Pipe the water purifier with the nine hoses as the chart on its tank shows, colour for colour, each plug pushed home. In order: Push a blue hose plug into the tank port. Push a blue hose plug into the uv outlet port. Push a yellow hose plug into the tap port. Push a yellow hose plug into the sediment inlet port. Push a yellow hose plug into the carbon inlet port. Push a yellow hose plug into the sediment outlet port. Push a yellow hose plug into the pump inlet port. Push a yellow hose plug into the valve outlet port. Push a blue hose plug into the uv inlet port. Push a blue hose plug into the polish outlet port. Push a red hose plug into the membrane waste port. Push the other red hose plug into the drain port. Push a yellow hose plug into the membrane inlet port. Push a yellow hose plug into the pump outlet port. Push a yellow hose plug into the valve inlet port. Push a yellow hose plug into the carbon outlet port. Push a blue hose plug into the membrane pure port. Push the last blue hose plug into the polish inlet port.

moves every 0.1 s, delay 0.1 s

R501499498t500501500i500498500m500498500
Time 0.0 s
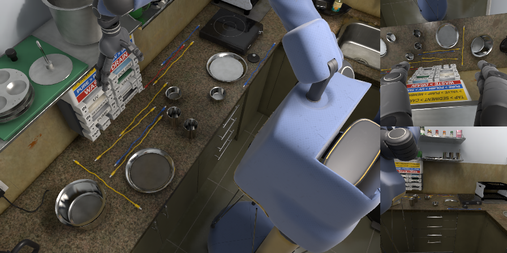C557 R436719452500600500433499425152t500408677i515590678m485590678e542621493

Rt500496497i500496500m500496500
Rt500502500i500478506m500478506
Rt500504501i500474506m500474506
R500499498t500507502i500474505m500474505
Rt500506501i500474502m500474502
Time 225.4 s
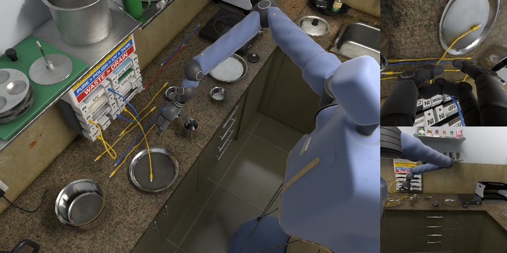C557 R460841467451585480477465409000t500490669i515529678m485474619e577738554

R499506469508474491500
R497507469506474491500
R495507471505474492500e455492476
R493507473504474493500e457492475
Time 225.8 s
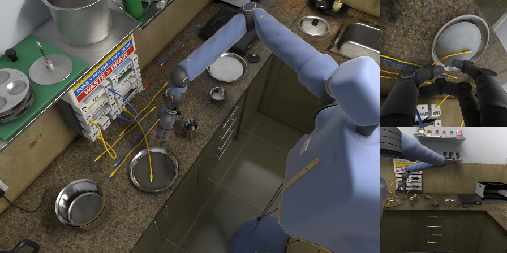C557 R459845455471592474509476403000t500490669i515529678m485474619e559735545

R492506475502473493500e459493474
R491507476501473493500e458495471
R488507476500474494500e459496469
R486508477498474494500
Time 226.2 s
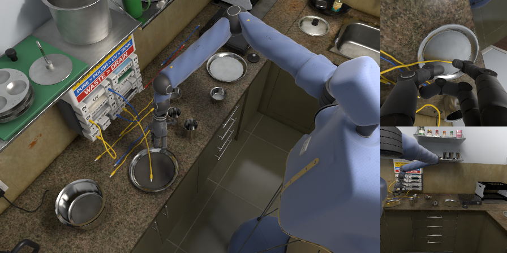C557 R456848444491595469543476413000t500490669i515529678m485474619e542732534

R485509478497473494500
R485510478496473495500
R486512477495474496500
R486515477494476496500
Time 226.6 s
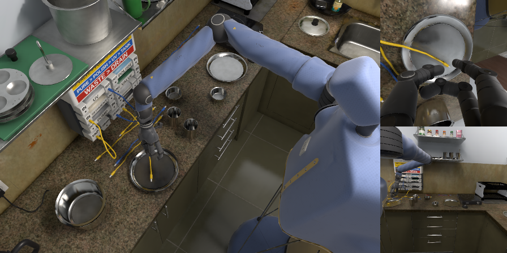C557 R450853435511593465571467437000t500490669i515529678m485474619e525732517

R489519479493479496500
R490521481494482498500
R494521485495487499500
R497520488497492499500
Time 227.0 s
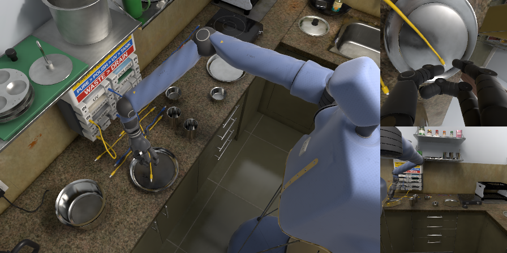C557 R445861427527588462584459464000t500490669i515529678m485474619e512736501

R500516492499496500500
R500510495
R501504498
R501500498500500500500
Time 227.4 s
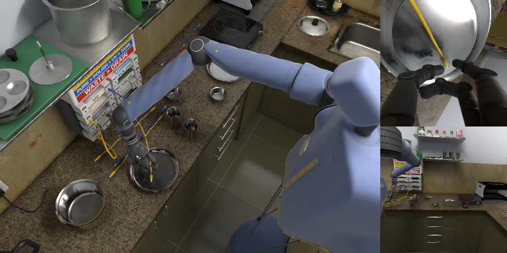C557 R445868424529587461585458470000t500490669i515529678m485474619e510740497

Re497499495
hold
hold
hold
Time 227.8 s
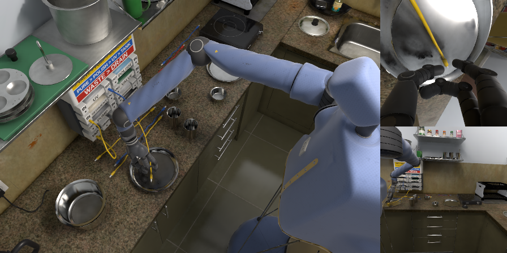C557 R445868424530587461585457470000t500490669i515529678m485474619e510739496

hold
R501500500
R501500500
hold
hold
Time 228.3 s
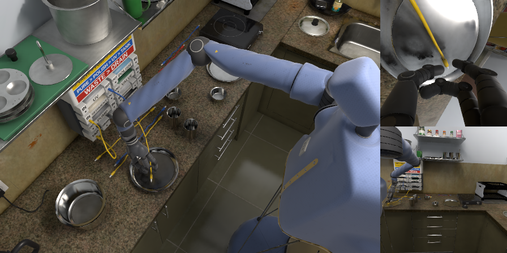C557 R445868424530587461585458470000t500490669i515529678m485474619e510739496

R502502497502500500500
R504506494504500500500
R505511492504500500500
R504513492503500500500
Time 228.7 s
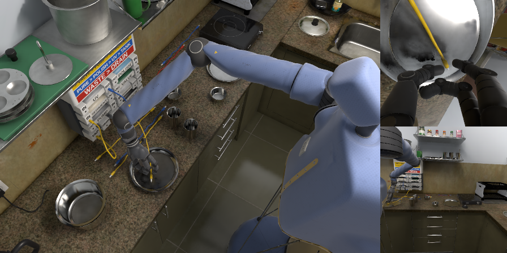C557 R446871423530589465585459468000t500490669i515529678m485474619e509740494

R502511494
R501506496
hold
Rt500500497
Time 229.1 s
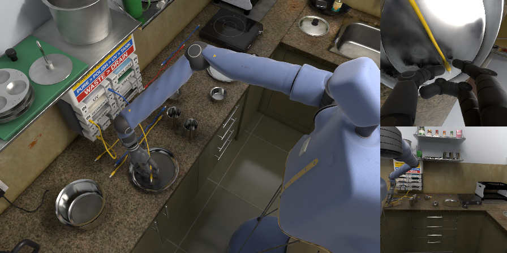C557 R446874422530589466585459467000t500492668i515529678m485474619e508742493

Rt500497497
Rt500494498
Rt500495497
Rt500499497
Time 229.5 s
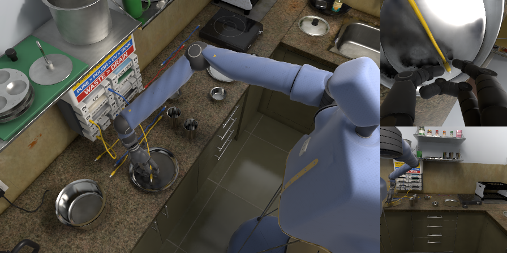C557 R446874422530589466585459468000t500489664i515529678m485474619e508742493

Rt500504497
Rt500508498
R501498499t500505503
Rt500500505
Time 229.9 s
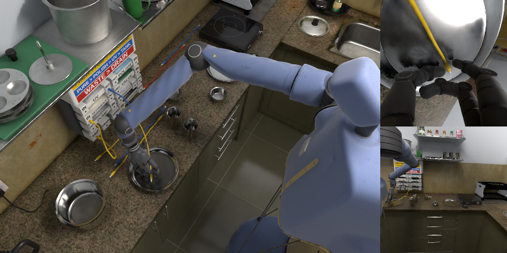C557 R446875422530589466585459468000t500494662i515529678m485474619e508742493

Rt500497506
Rt500496504
Ri500488501
Rt500499500i500484498
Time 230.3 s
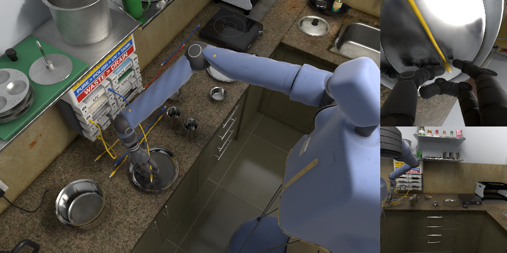C557 R446874422530589466585459468000t500491668i515527678m485474619e508742493

Rt500500497i500483497
Rt500501496i500481494
Rt500500499i500480493
Rt500503498i500480492
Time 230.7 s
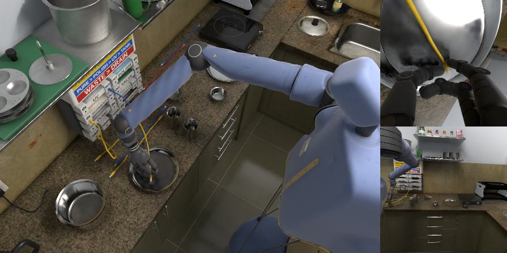C557 R446874422530589466585459468000t500489666i515515677m485474619e508742493

Rt500506497i500479491
Rt500510495i500479490
Rt500514492i500479489
Rt500516491i500479489
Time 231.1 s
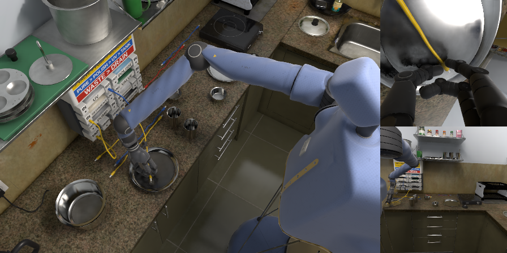C557 R446874422530589466585459467000t500489668i515512675m485474619e508742492

Rt500518490
Rt500519489i500480491
Rt500520489i500481492
R501499499i500481493
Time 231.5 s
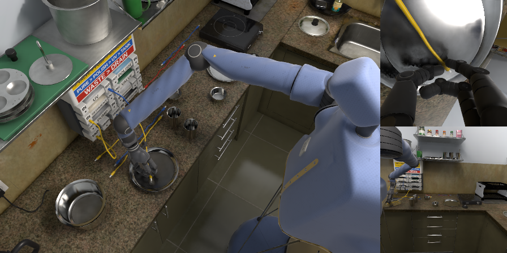C557 R446874422530589466585459467000t500491668i515513675m485474619e508742493

R501494501500501500500t500518490i500482494
R501487503500502501500
R500476508501506502500
R500468513501511502500
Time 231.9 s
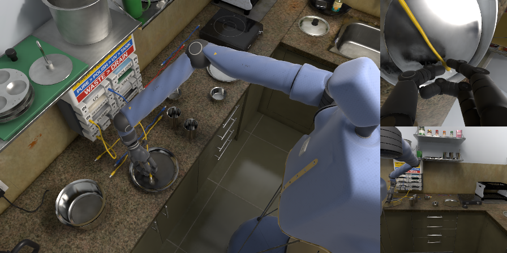C557 R446869424527590465584460464000t500493669i515515677m485474619e510739497

R501462518501517502500
R501460521501522503500
R500461521500525504500e537493548
R500464521499526503500e541497545
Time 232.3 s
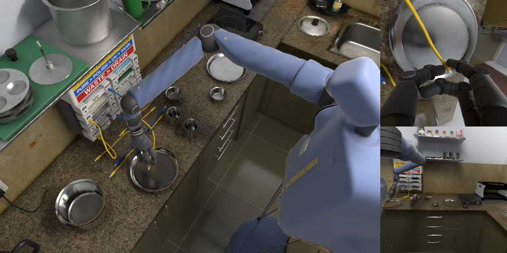C557 R445853432512591460571464440000t500493669i515515677m485474619e524734517

R501467520497527502500e541501542
R501469520495527502500e543504540
R501471520494527502500e546506538
R501472520493527502500e544508534
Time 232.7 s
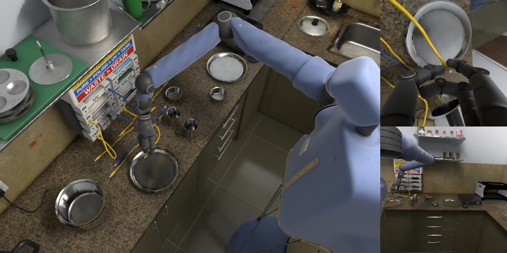C557 R445840441492589455544462418000t500493669i515515677m485474619e543734534

R502474519491526502500
R501474519490526502500
R501477520488526501500
R501478520487525500500
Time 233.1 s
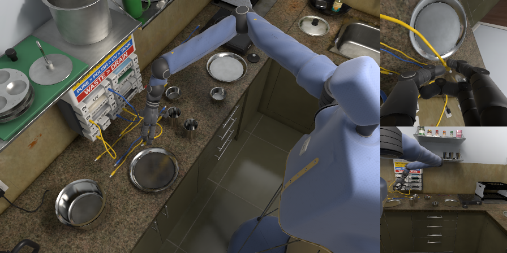C557 R444829450472582450512451414000t500493669i515515677m485474619e562739546

R501480520486524500500
R501482519484523501500e546514519
R501483520483523501500e545512517
R501484520482522500500e543514514
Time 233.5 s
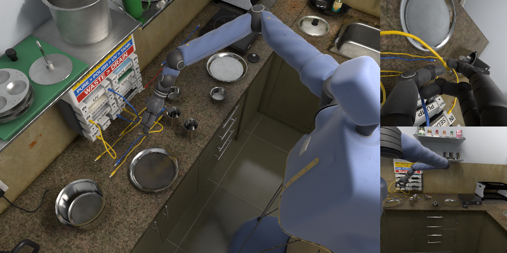C557 R444821459454570446484434427000t500493669i515515677m485474619e580743554

R501486520481521499500
R500488519480519500500
R500490519478518500500
R501492519478518500500
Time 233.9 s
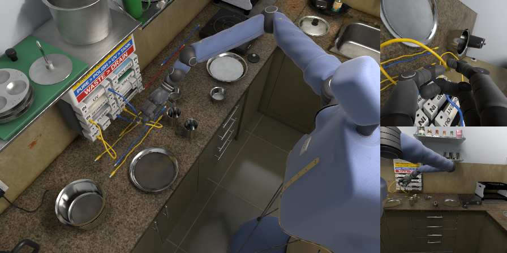C557 R443816468439555443465417456000t500493669i515515677m485474619e596750558

R500492520477517499500
R499492520476515499500
R497493521475514500500e524515501
R496494522474513500500
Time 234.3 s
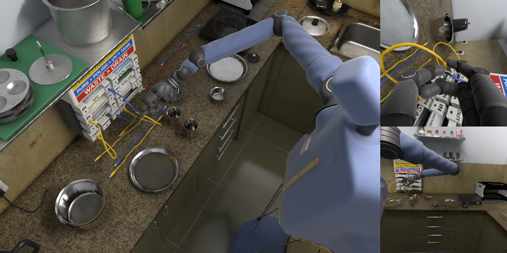C557 R443813477427537443458410496000t500493669i515515677m485474619e608755559

R492493524474511500500
R486494525475509499500
R474495528481507500500
R464498525487504500500
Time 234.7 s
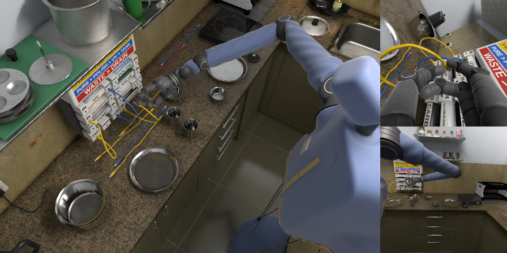C557 R436810489420519444458415531000t500493669i515515677m485474619e610763558

R459502515e469514490
R462506502e466512489
R469505493500501501500e470512489
R477505490e477509491
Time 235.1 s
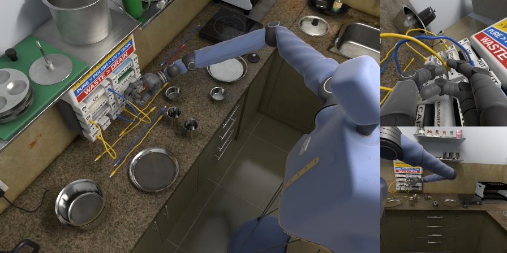C557 R420812493419515443459417537000t500493669i515515677m485474619e597768554

R486503491e484507493
R492502493
hold
hold
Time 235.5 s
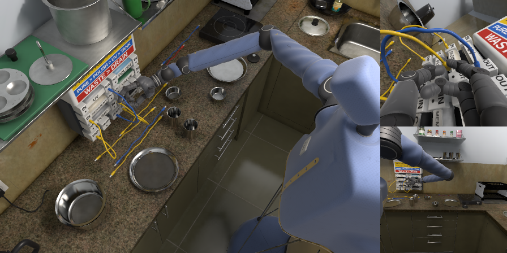C557 R416813490418515444459417537000t500493669i515515677m485474619e593770552

hold
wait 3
R501498497
hold
hold
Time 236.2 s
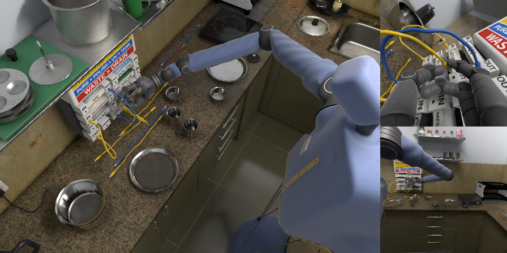C557 R416813490418515444459417537000t500493669i515515677m485474619e593770552

R499499502
R496499506501499500500
R494499508501498500500
R493499508500498500500
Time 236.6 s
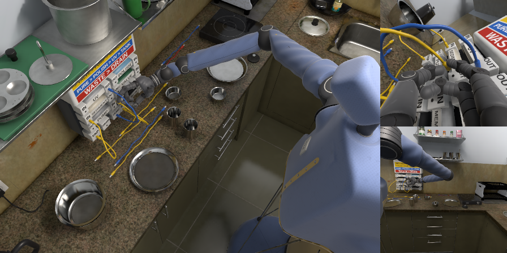C557 R414814492419516443459416536000t500493669i515515677m485474619e591769551

R494499505500498500500
R496498502
R498498499
R498499498
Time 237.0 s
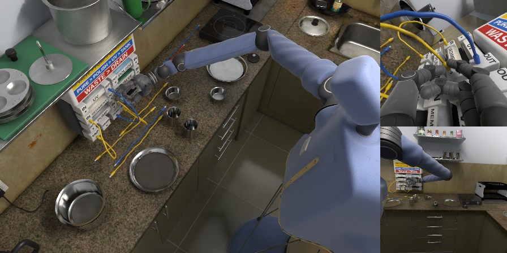C557 R412814494420515442458416535000t500493669i515515677m485474619e589769551

R498499499
R498499500
hold
hold
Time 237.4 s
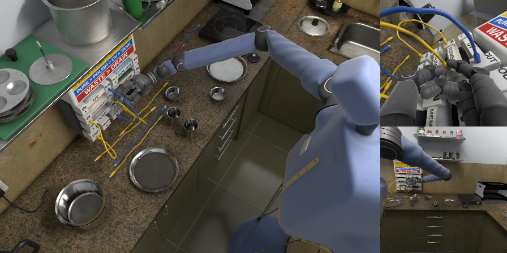C557 R411814494420515442458416535000t500493669i515515677m485474619e588770550

hold
R500498499501502500500
R499498500501504501500
R498498500501506502500
R498498501501508503500
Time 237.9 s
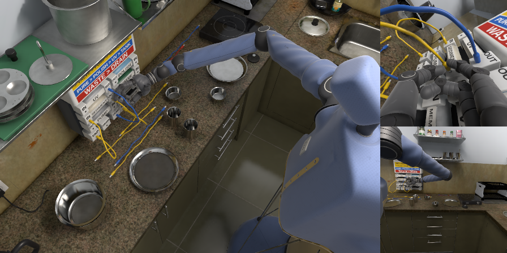C557 R411814494418515445460416536000t500492669i515515677m485474619e589771550

R496498502501506502500
R496498503
R496497503
R497498502
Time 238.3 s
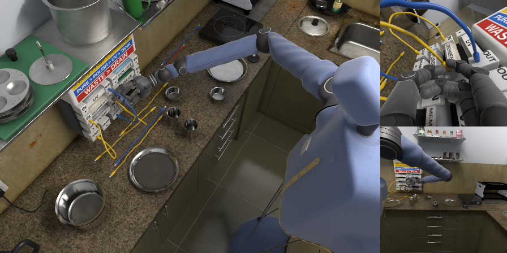C557 R410814495415514450464415538000t500492670i515513677m485474619e590772550

hold
hold
hold
Rt500482503i500513500
Rt500486499i500511499
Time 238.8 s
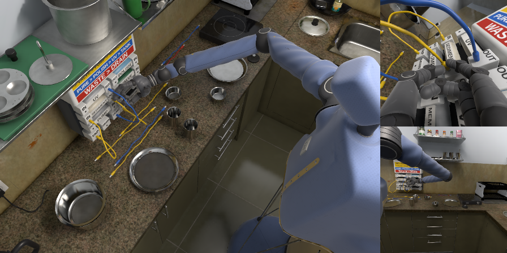C557 R409814495415514450464415538000t500492670i515513676m485474619e590772550

Rt500486499i500512499
Rt500495499i500510501m500501501
R500498500500500500500t500501501i500504502m500502501
Rt500504501i500500502m500503501
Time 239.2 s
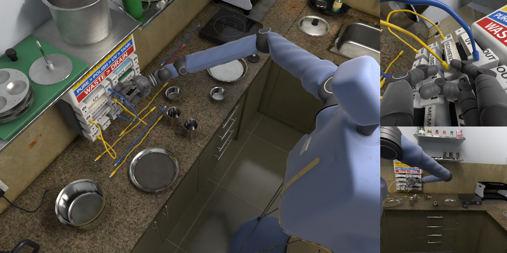C557 R409814495414514451464414538001t500477669i515527676m485474619e590772550

R499498500m500503501
Rt500502501
Rm500502503
Ri500499500m500501503
